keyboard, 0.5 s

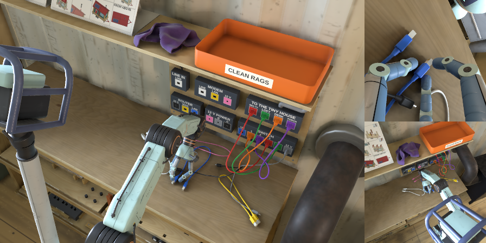R -32 1278 966, -34 71 -62, -94 -29 18, 27, tips 0 -22 146, 19 11 146, -17 12 146. Base. Camera 1298, 0 70 72, 100 0 0

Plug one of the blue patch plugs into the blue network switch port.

> a1 r1 w1 x22 thumb 0 13 1 index -10 -6 0 middle 11 -6 0
